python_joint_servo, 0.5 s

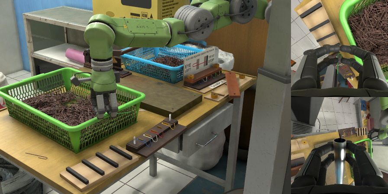R joints -42 -34 90 66 157 157 72, 226 145 280, -45 45 -77, -11 83 55, 0, tips 18 -6 146, 18 3 144, -18 4 145, -18 -4 145. L joints 89 -30 96 32 41 -121 121, 83 595 124, -1 2 -100, 98 -18 -1, 0, tips 18 7 130, 18 -6 130, -18 -10 131, -18 11 131. Torso joints 728. Base. Camera -819 983 621, 79 -46 -41, -51 -86 -1
right.servo_j([-0.726, -0.588, 1.572, 1.153, 2.738, 2.748, 1.252])
right.gripper.move(0.000)
right.move_thumb(0.018, -0.006, 0.146)
right.move_index(0.018, 0.003, 0.144)
right.move_middle(-0.018, 0.004, 0.145)
right.move_ring(-0.018, -0.004, 0.145)
left.servo_j([1.562, -0.521, 1.684, 0.562, 0.714, -2.105, 2.115])
left.gripper.move(0.000)
left.move_thumb(0.018, 0.007, 0.130)
left.move_index(0.018, -0.006, 0.130)
left.move_middle(-0.018, -0.010, 0.131)
left.move_ring(-0.018, 0.011, 0.131)
torso.move(0.728)
base.move(0.000, 0.000, 0.000)

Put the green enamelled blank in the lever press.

right.servo_j([-0.730, -0.582, 1.575, 1.147, 2.734, 2.752, 1.257])
right.move_thumb(0.019, 0.027, 0.122)
right.move_index(0.018, -0.037, 0.111)
right.move_middle(-0.018, -0.038, 0.111)
right.move_ring(-0.018, 0.037, 0.111)
left.servo_j([1.374, -0.588, 1.653, 0.724, 0.806, -2.224, 1.423])
left.move_thumb(0.018, 0.006, 0.130)
left.move_index(0.018, -0.004, 0.129)
left.move_middle(-0.018, -0.006, 0.129)
left.move_ring(-0.018, 0.006, 0.128)
